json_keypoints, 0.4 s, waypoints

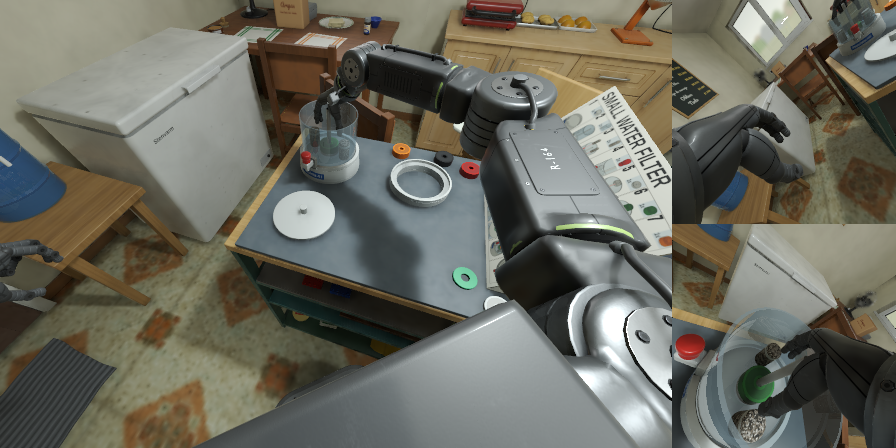R 706 -239 142, 0 0 -100, 94 35 0, 72, tips 13 -3 104, 20 82 106, 5 82 105, -8 33 55, -18 33 49. L 457 350 159, 28 -12 -95, -87 39 -31, 40, tips 13 -13 104, 20 -66 105, 5 -65 105, -8 -34 56, -18 -32 50. Base. Head -22 54. Camera 122 -26 534, 55 -22 -81, -37 -93 0
{"right": {"points": [705.9, -238.7, 261.5, 662.9, -255.1, 141.5, 749.2, -222.7, 141.5], "thumb": [12.7, -3.0, 104.4], "index": [19.7, 81.6, 105.6], "middle": [5.1, 81.8, 105.1], "ring": [-8.2, 33.4, 54.8], "little": [-18.2, 33.4, 49.1]}, "left": {"points": [423.0, 364.9, 272.9, 431.0, 361.7, 149.6, 483.0, 338.6, 168.1], "thumb": [12.6, -13.2, 104.4], "index": [19.9, -65.9, 105.3], "middle": [5.2, -65.5, 105.2], "ring": [-8.0, -34.2, 55.7], "little": [-17.6, -32.4, 50.1]}, "base": [0.0, 0.0, 0.000], "head": [-0.379, 0.937]}

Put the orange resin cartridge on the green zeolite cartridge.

{"right": {"points": [696.8, -288.7, 341.5, 652.3, -299.6, 221.6, 741.4, -278.5, 221.5], "thumb": [12.2, -3.8, 104.4], "index": [20.2, 81.1, 105.5], "middle": [6.0, 81.4, 104.9], "ring": [-8.3, 33.4, 55.6], "little": [-17.3, 32.4, 50.2]}, "left": {"points": [422.6, 364.4, 272.5, 430.4, 361.4, 149.0, 483.0, 338.0, 167.7], "thumb": [11.9, -12.2, 104.7], "index": [19.9, -65.7, 105.3], "middle": [4.6, -66.1, 106.0], "ring": [-8.0, -34.4, 55.2], "little": [-17.4, -32.4, 50.2]}}
